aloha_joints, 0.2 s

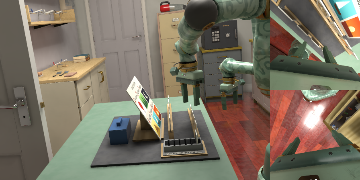R joints 9 -2 -15 91 40 -119 55, 383 -148 769, 0 0 -100, 0 100 0, 110. L joints 12 90 -39 136 90 -81 -32, 262 370 942, 0 1 -100, 96 -27 0, 57. Torso joints 400. Base. Camera -423 1314 1271, 71 -67 -22, -70 -70 -11
[0.203, 1.578, -0.674, 2.371, 1.563, -1.419, -0.561, 0.51, 0.165, -0.038, -0.258, 1.594, 0.695, -2.085, 0.967, 1.00, 0.400, 0.000, 0.000, 0.000]

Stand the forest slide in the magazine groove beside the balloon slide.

[0.297, 1.362, -0.667, 2.338, 1.621, -1.693, -0.830, 0.51, 0.165, -0.038, -0.257, 1.595, 0.696, -2.087, 0.967, 1.00, 0.399, 0.000, 0.000, 0.000]
